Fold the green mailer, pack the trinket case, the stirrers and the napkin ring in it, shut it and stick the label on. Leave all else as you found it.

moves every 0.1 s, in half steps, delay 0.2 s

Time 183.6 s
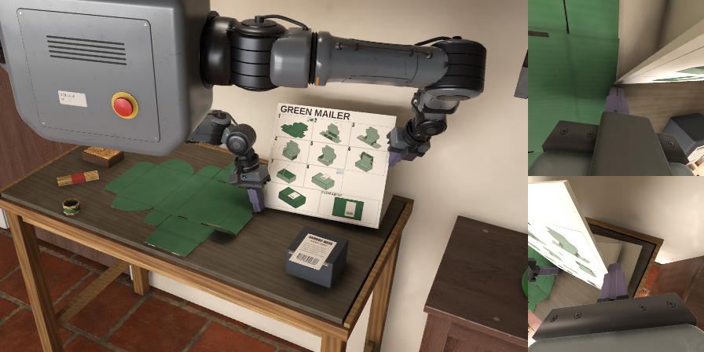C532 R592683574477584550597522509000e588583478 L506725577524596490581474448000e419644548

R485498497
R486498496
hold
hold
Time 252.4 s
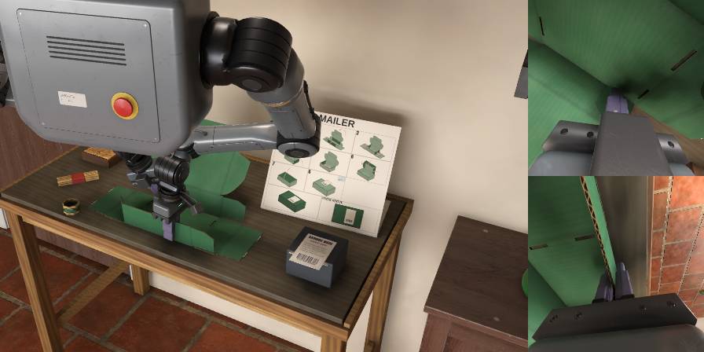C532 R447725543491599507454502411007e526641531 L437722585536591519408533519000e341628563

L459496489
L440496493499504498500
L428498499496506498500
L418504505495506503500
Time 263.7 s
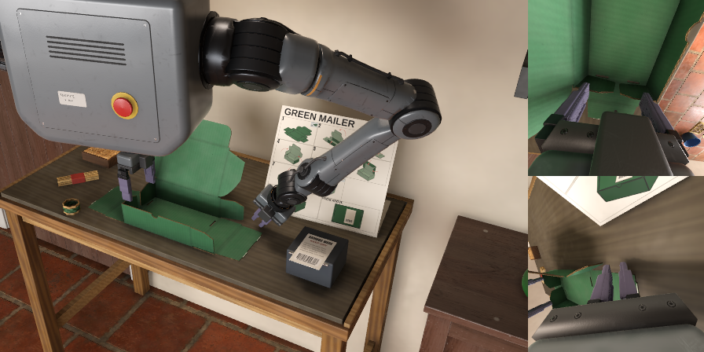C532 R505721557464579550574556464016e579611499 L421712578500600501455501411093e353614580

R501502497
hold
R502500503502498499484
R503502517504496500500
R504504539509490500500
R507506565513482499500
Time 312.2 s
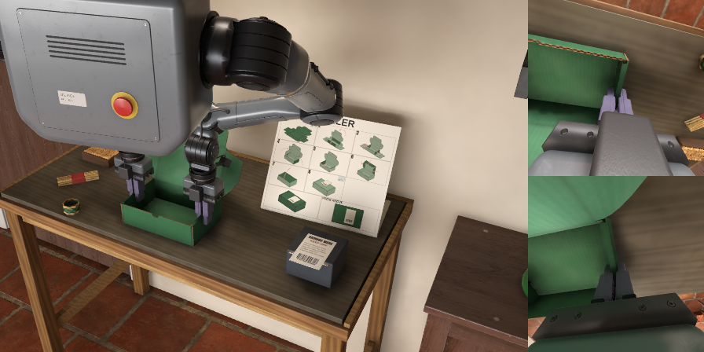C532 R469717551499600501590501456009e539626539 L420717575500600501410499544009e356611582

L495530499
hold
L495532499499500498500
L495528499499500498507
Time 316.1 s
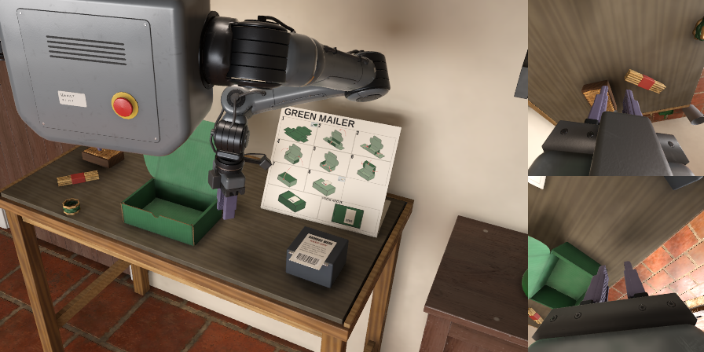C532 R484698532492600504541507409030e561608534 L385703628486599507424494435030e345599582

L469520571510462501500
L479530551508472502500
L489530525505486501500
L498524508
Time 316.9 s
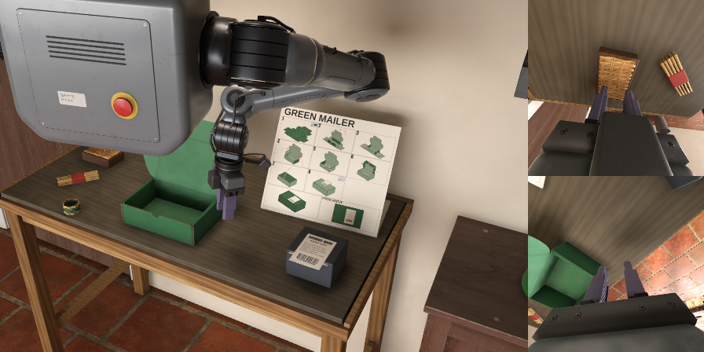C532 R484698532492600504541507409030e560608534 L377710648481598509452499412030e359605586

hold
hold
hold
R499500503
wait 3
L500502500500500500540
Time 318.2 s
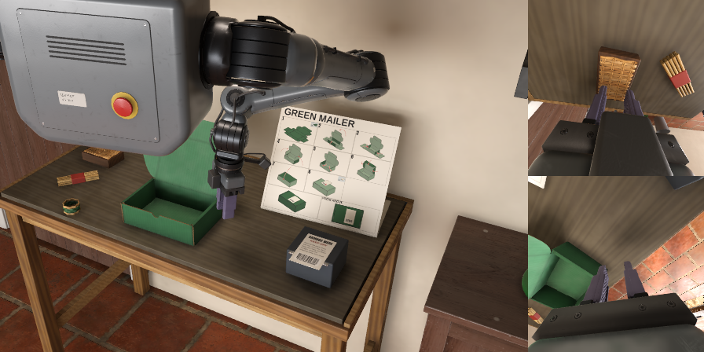C532 R484698532492600504541507409030e560608534 L376711648481598509452499412041e360606586

L499516503500502500531
L499522503
L498532501
L502538499
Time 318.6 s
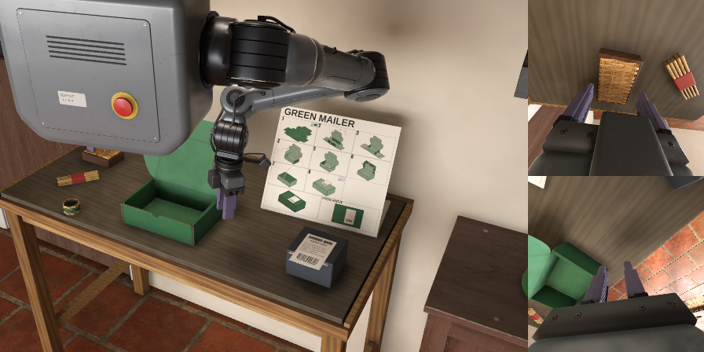C532 R484698532492600504541507409030e560608534 L376714649481598509451499413086e362608586

L500538500
L501534502
L500524500
L500514500
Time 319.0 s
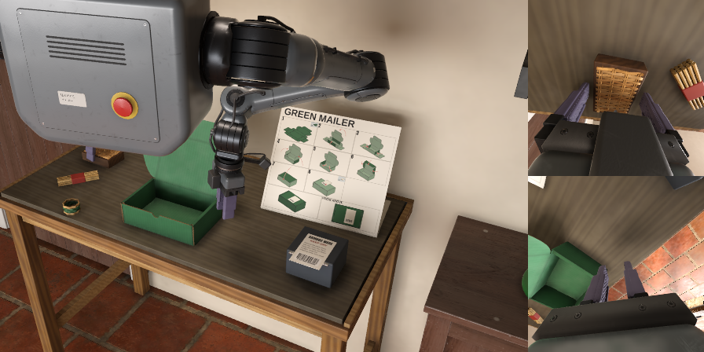C532 R484698532492600504541507409030e560608534 L376722649482598509451499413094e368612585

L500508500
hold
hold
hold
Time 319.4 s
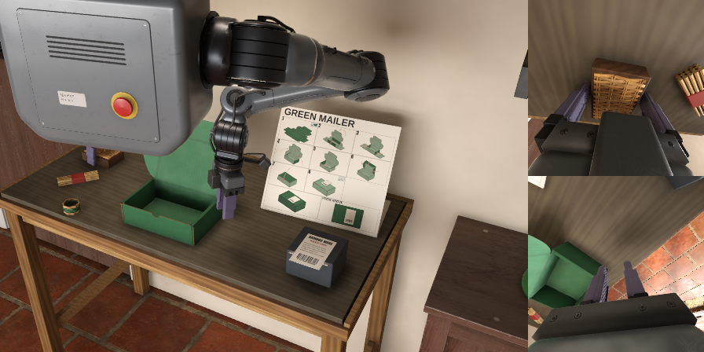C532 R484698532492600504541507409030e560608534 L376725649482598509451499413094e371615584

hold
hold
hold
L501498502
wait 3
L500502500500500500494
hold
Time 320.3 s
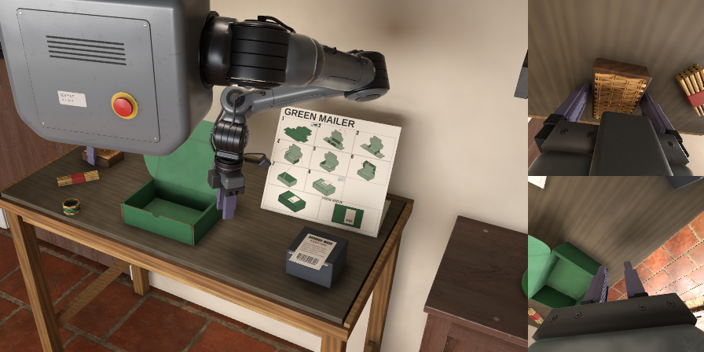C532 R484698532492600504541507409030e560608534 L376725649482598509451499413094e371615585

L500500500
hold
L498500501500500500494
hold
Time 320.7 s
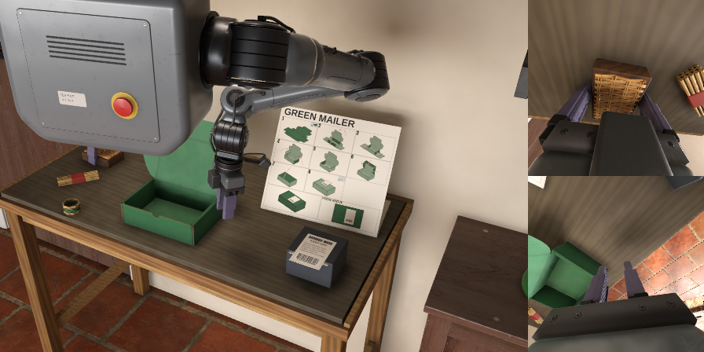C532 R484698532492600504541507409030e560608534 L376725649482598509451499413088e372615584

L500500500500500500494
hold
L502500499500500500494
hold
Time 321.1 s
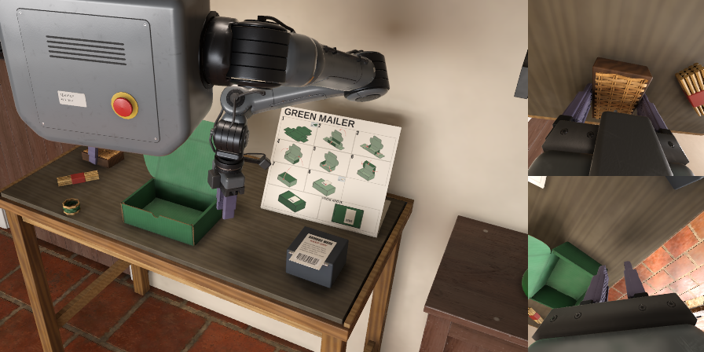C532 R484698532492600504541507409030e560608534 L376725649481598509451499413078e372615585

L501500497502500499494
L501492497
L499478498
L502456496500502500500
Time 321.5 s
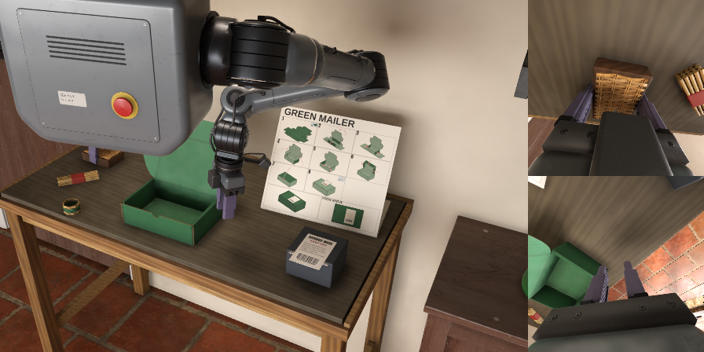C532 R484698532492600504541507409030e560608534 L376725649482598510451499413077e371615585

L506442487498504501500e450456505
L518446462497510499500
L529456437496518498500
L538464418496522498500
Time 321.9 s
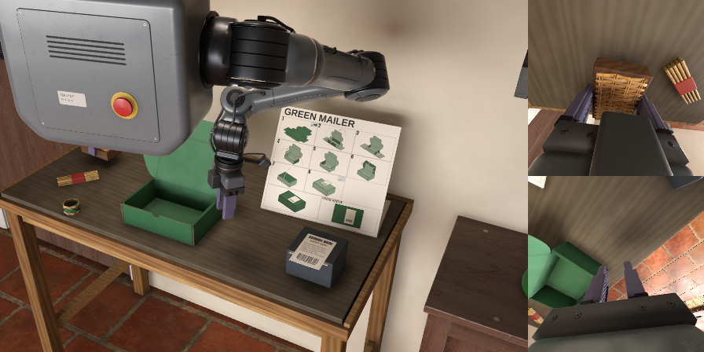C532 R484698532492600504541507409030e560608534 L378715646482598510449499414077e362609585

L544470408497524499500
L548472406497526499500
L547474404496528498500
L548476406496528498500
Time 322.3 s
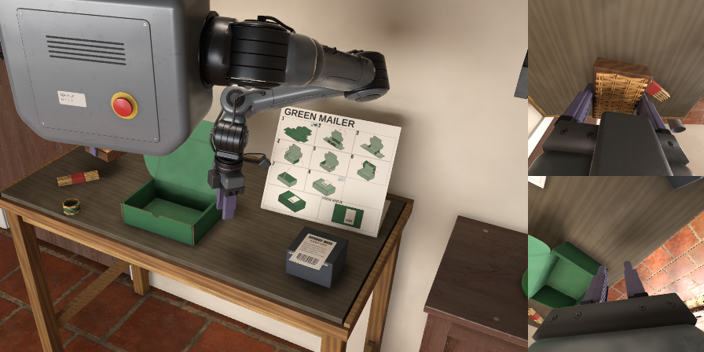C532 R484698532492600504541507409030e560608534 L386707628484598511435499424077e348603582

L548478406496526498500
L549480405496526498500e497496499
L550482407497528499500e507498505
L554482409499530498500e519502510
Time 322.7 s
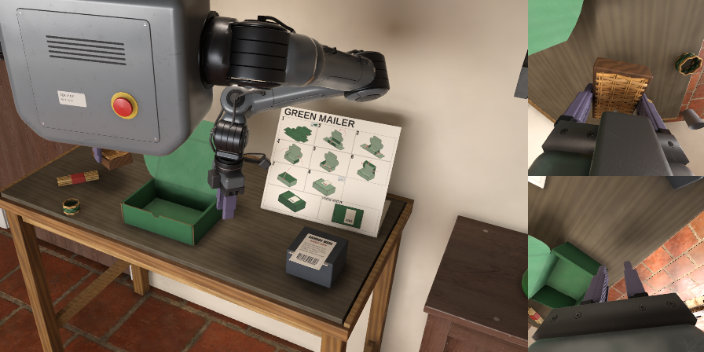C532 R484698532492600504541507409030e560608534 L397702607489599512421499439077e342601579

L560486411499532498500e535494521
L563488413499534498500e555484531
L568490417499536498500e573484535
L575496425499540498500e590484536
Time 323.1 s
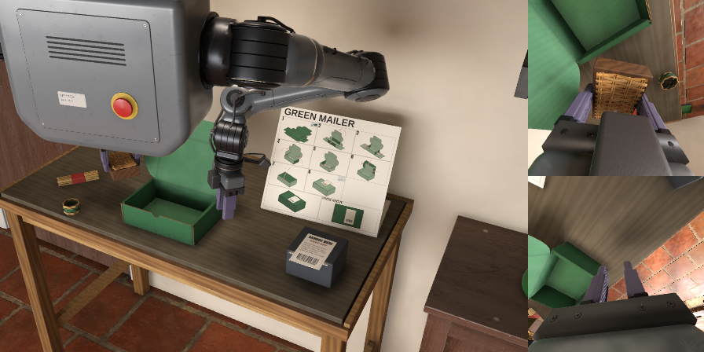C532 R484698532492600504541507409030e560608534 L409698587493599514408499460077e346601582

L580502434500544500500e600496530
L588504445502548499500e600512519
L596506454502550499500e600518510
L600508461504552500500e601518504
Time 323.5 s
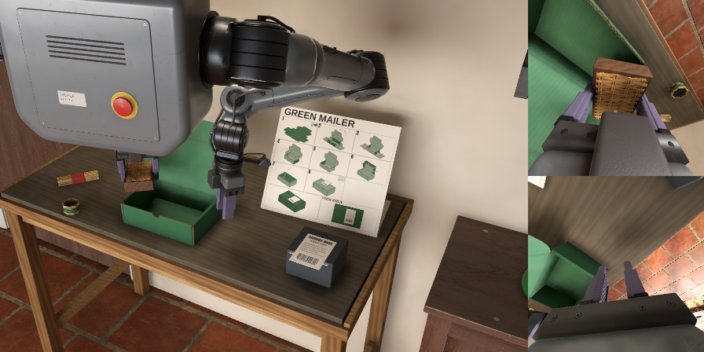C532 R484698532492600504541507409030e560608534 L426698571498599516400500491077e365598589

L601508468506552499500e597516497
L591514473504544500500e584514494
L573516479504536500500e566512490
L544516489502522499500e538510490
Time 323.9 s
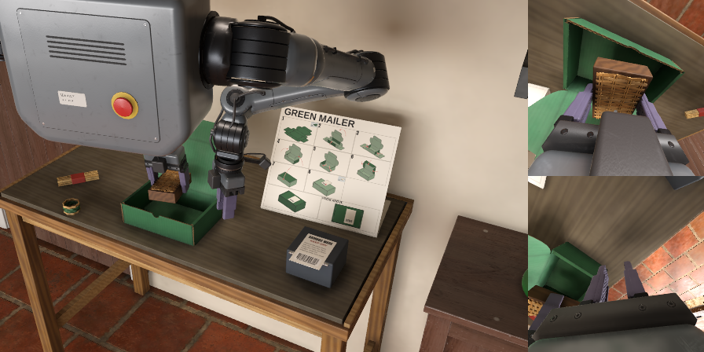C532 R484698532492600504541507409030e560608534 L448700563505598518404500529077e387602590

L519516496502510499500
L504510500
hold
hold
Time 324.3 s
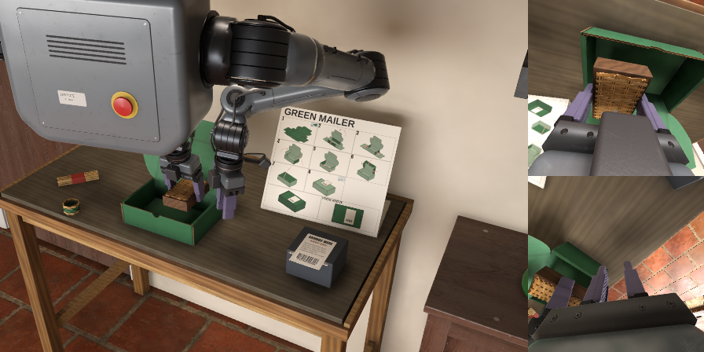C532 R484698532492600504541507409030e560608534 L456704561508598519410499543077e397604588

hold
L500506500
L500514500
L500528500
L498540501
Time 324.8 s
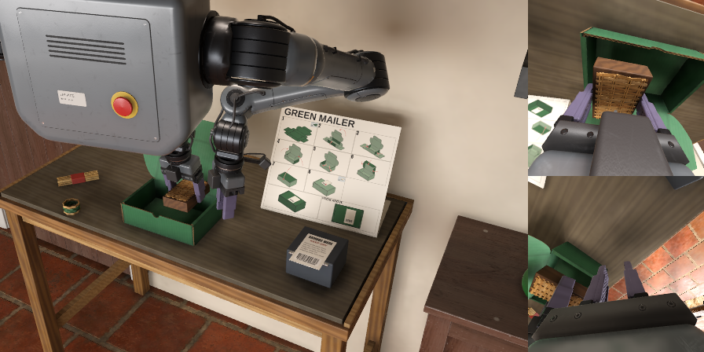C532 R484698532492600504541507409030e560608534 L457704561508598519410499543077e397605588

L499550498
L500554500
L500550500
L500542500
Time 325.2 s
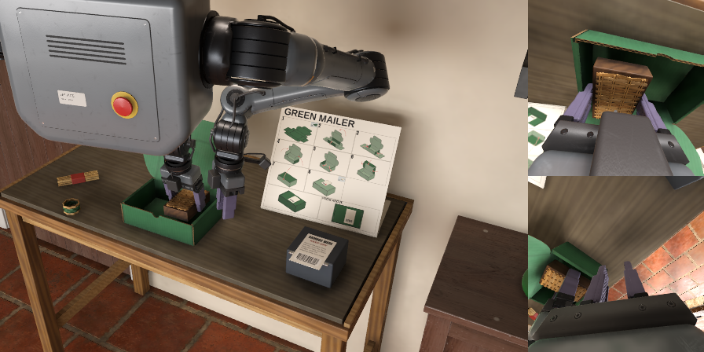C532 R484698532492600504541507409030e560608534 L457713561508598519410499543077e397610586

L500532500
L500522500
L500512500
L500506500
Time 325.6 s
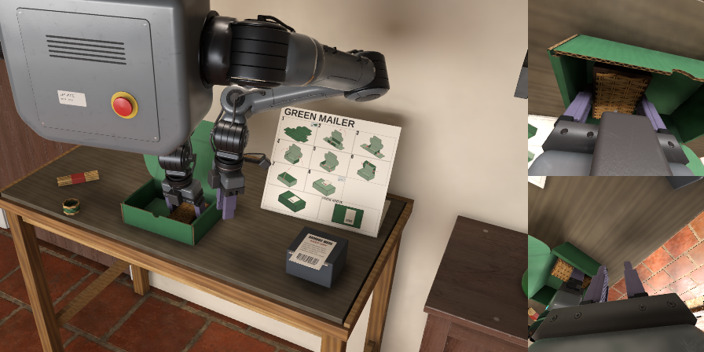C532 R484698532492600504541507409030e560608534 L457722561508598519410499543077e397615584

hold
L499502498
hold
hold
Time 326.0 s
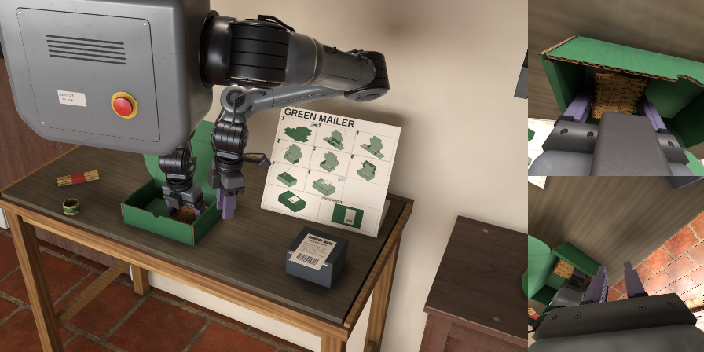C532 R484698532492600504541507409030e560608534 L457724561508598520410499543077e398616583

L500500500
hold
hold
hold
L500500500500500500510
L500500500500500500505
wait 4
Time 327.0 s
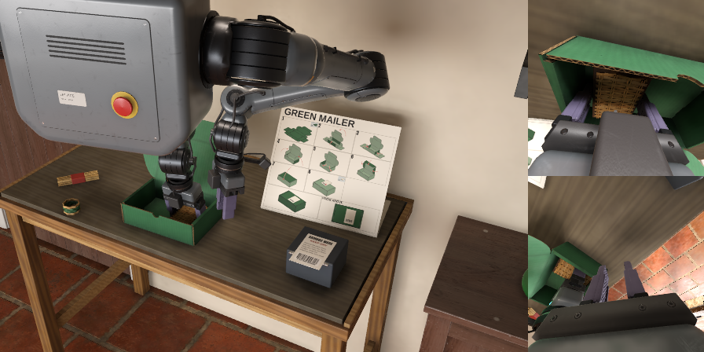C532 R484698532492600504541507409030e560608534 L457724561508598519410499543086e398616583

L500498500
L500492500
L500480500
L500458500
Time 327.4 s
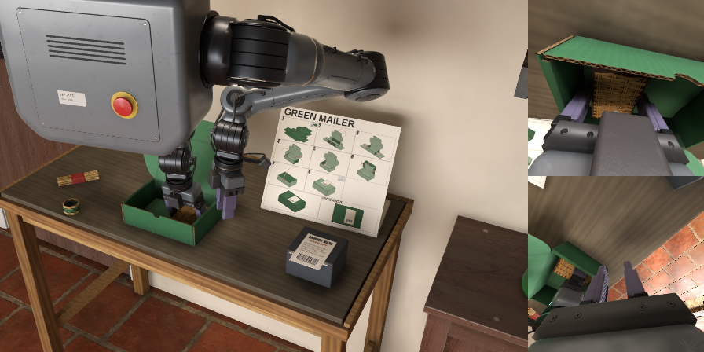C532 R484698532492600504541507409030e560608534 L457724561508598519410499543082e398616583

L498440501
L493426504498502501500
L483428510498504501500
L461446525500508500500
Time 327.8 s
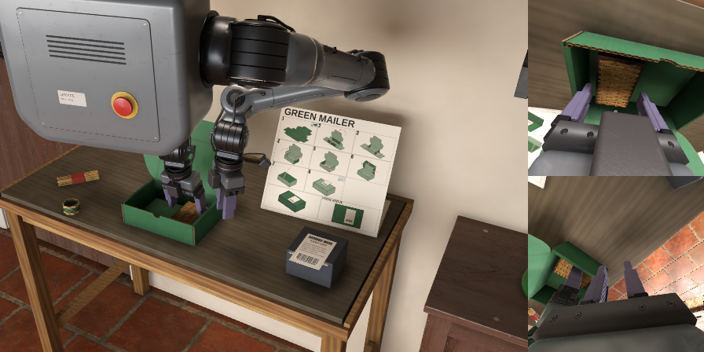C532 R484698532492600504541507409030e560608534 L456713561508598519410499543082e397612586

L438470537500514500500
L423490546498518501500e404460513
L414500551498520501500e390462505
L412502555500520500500e384466495
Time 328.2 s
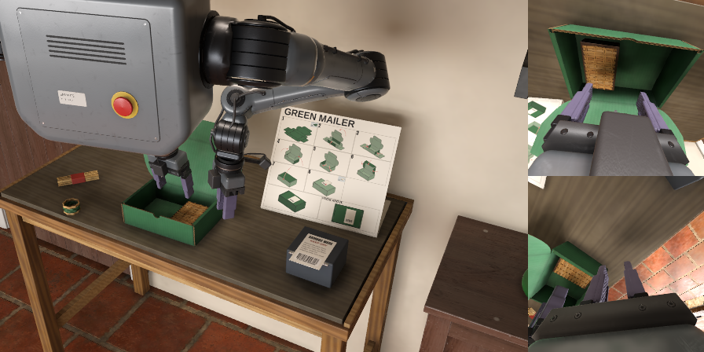C532 R484698532492600504541507409030e560608534 L446703567510598518414499550082e386603590

L411504553500520500500e386466487
L411504553498520501500
L412502552498522501500e396476467
L412502552500522500500e395486457
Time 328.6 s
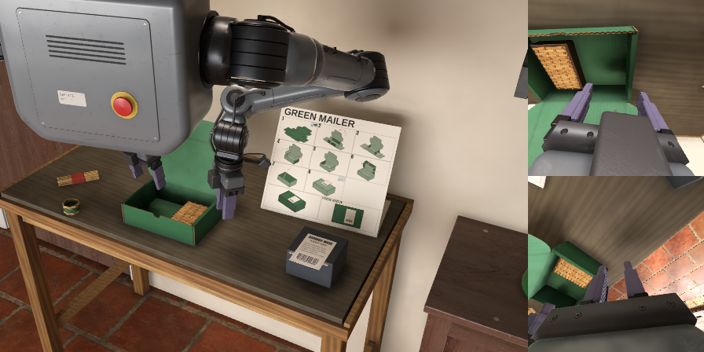C532 R484698532492600504541507409030e560608534 L427704579512598516422499563082e361595589

L411504553500520500500e403490452
L412504552500520500500e415496447
L412502555500522500500e425492449
L411504553500522500500
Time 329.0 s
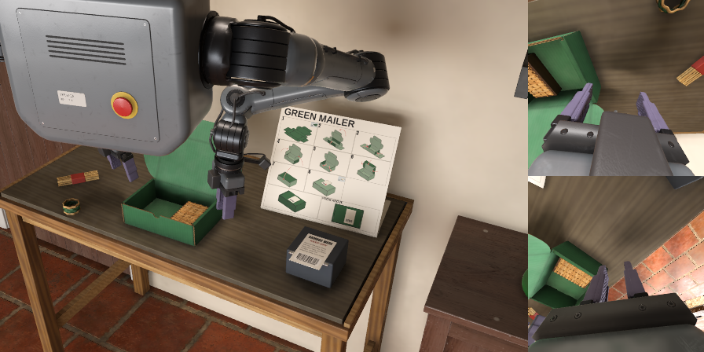C532 R484698532492600504541507409030e560608534 L407704591514598513433500574082e339591580

L412504555502520499500
L413502554502520499500
L412502552500520500500
L412504552500520500500e476500474
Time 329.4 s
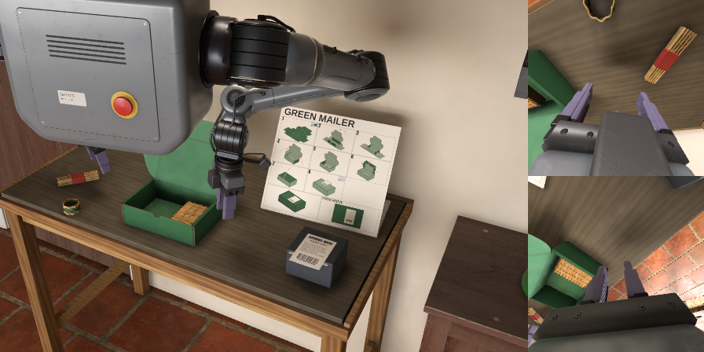C532 R484698532492600504541507409030e560608534 L387705603517598511446500584082e325589570

L422508549502518499500
L437520536502514499500
L459528526500510500500
L482526513
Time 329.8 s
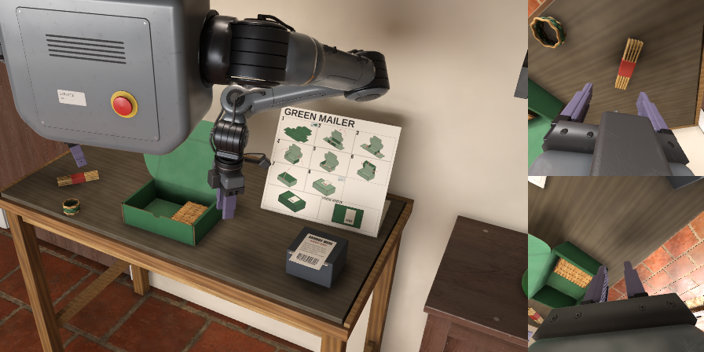C532 R484698532492600504541507409030e560608534 L369706613519598509459500591082e320588565

L495520503
hold
hold
hold
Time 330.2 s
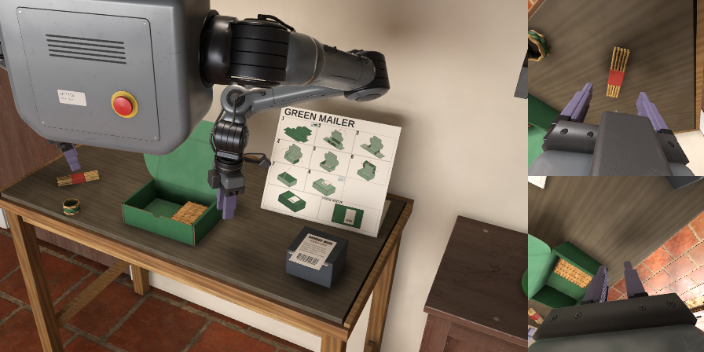C532 R484698532492600504541507409030e560608534 L365711615519598508462500592082e322590566

L500506500502500499494
L499516498
L498528497
L500536500
L499542498500498500494
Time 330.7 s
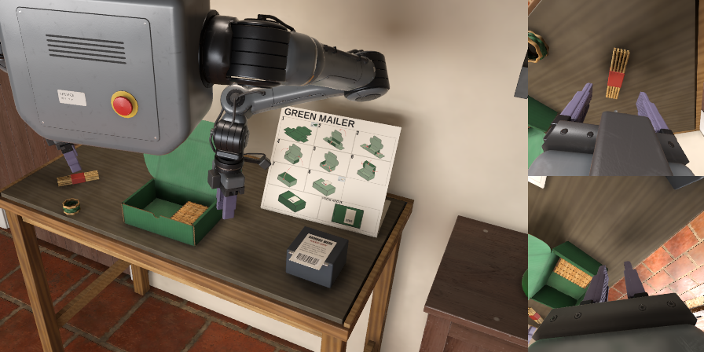C532 R484698532492600504541507409030e560608534 L365713615519598509461499592081e322591566

L501542497
L499536498500500500494
L500528500
L501518502501500502497
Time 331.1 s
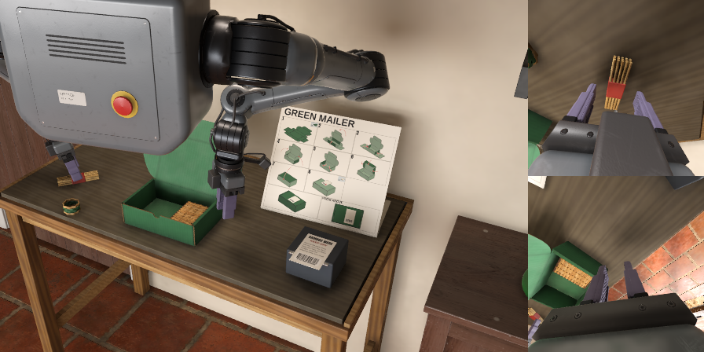C532 R484698532492600504541507409030e560608534 L365722615519598509461499592070e325596568

L500510500
L500504500500500500500
hold
hold
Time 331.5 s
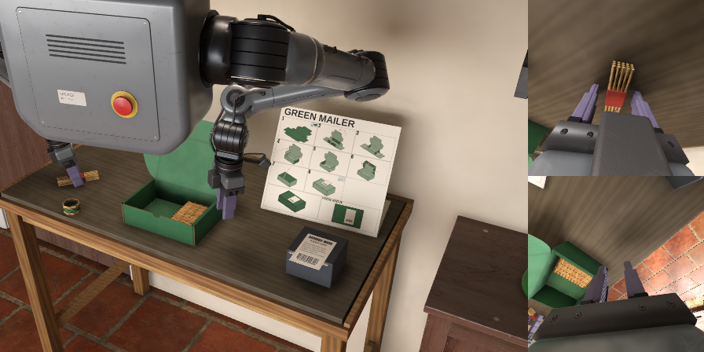C532 R484698532492600504541507409030e560608534 L365726615519598509461499592061e328599569

L498500501500500500494
hold
L500500500500500500494
hold
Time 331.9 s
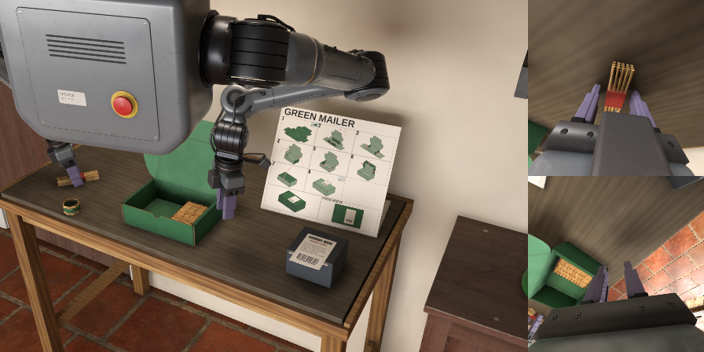C532 R484698532492600504541507409030e560608534 L365727615519598509461499592055e328599569

L500500500500500500494
hold
L500500500500500500494
hold
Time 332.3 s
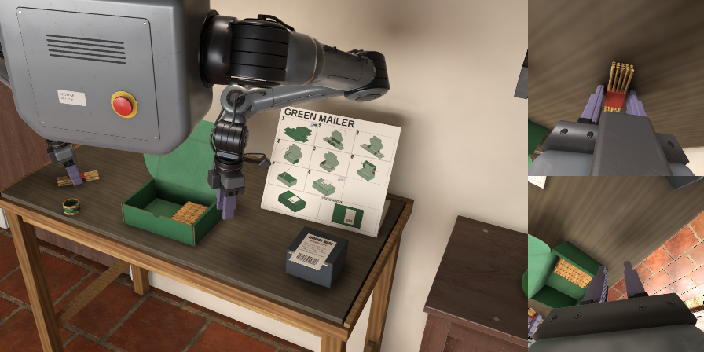C532 R484698532492600504541507409030e560608534 L365727615519598509461499592043e328599569

L500500500500500500494
hold
L500500500500500500494
hold
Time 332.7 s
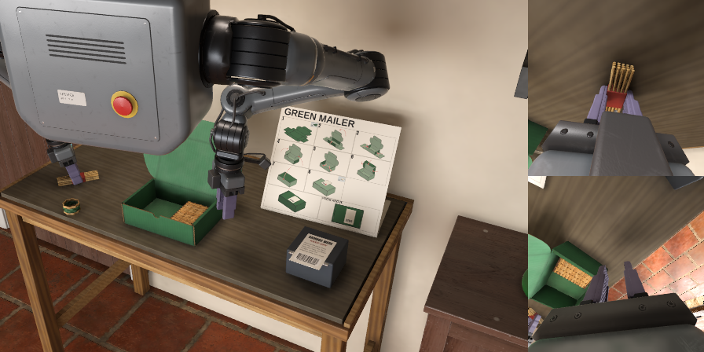C532 R484698532492600504541507409030e560608534 L365727615519598509461499592031e328599569

L500498500
L500488500
L500476500
L505460497500498500500
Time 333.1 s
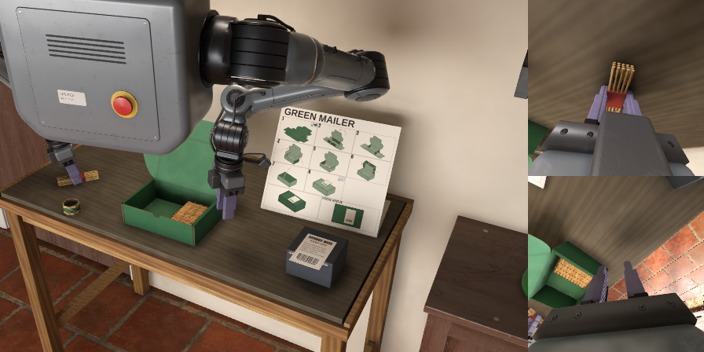C532 R484698532492600504541507409030e560608534 L365726615519598509461499592031e328599569

L515448489
L533450472498494501500
L552460454498490501500e486478492
L569472440500486500500e494488497
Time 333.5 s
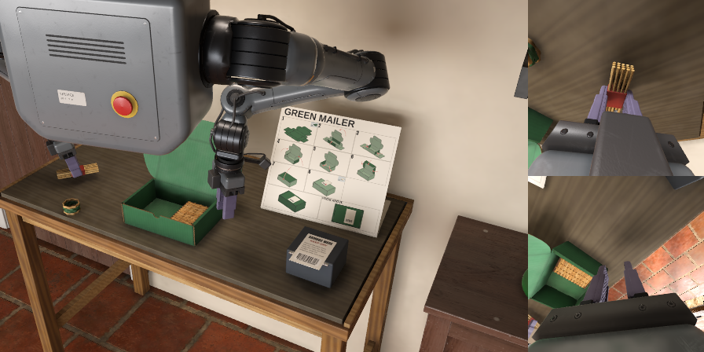C532 R484698532492600504541507409030e560608534 L366718614519598509460499592031e324594567

L576478436500484500500
L580478434498482501500
L582478435498482501500
L583480436500480500500
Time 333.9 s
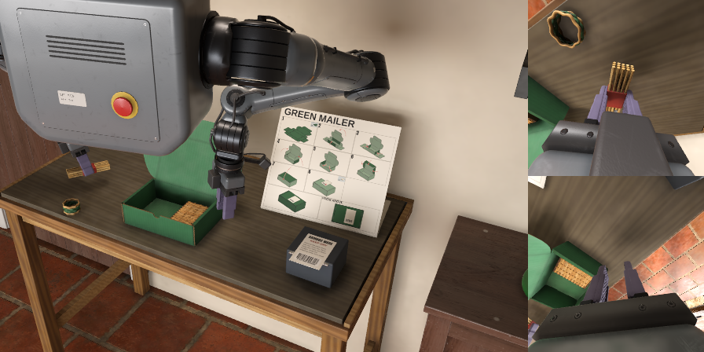C532 R484698532492600504541507409030e560608534 L380711602517598511451499587031e322591566

L586482437500478500500
L587484439498476501500e554520543
L589484442498476501500e570520550
L589486447500476500500e582524550
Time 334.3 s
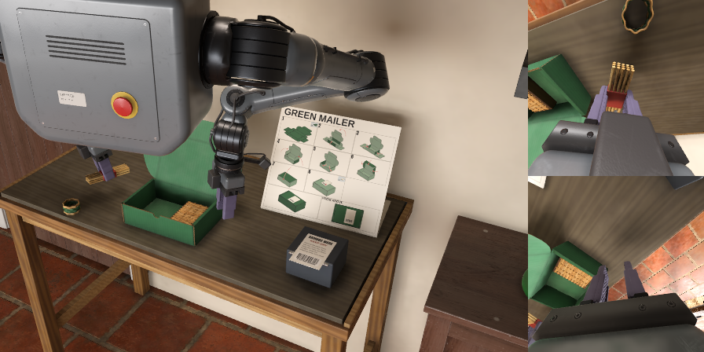C532 R484698532492600504541507409030e560608534 L399706588515598513438499579031e327594570

L593488449500474500500
L596488454500470500500
L597490461502468499500
L586500469502468499500
